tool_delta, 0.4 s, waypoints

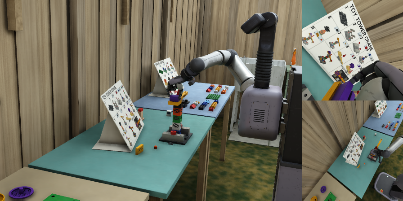R 125 396 1670, -1 96 27, -95 -9 30, 27, tips 12 9 105, 12 60 105, 5 38 53, -8 36 47. Base. Camera 651, 1 25 97, 100 -4 0

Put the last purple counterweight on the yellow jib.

R492503512510531502485t501515498i502486496m500500500r500500500 B500500500
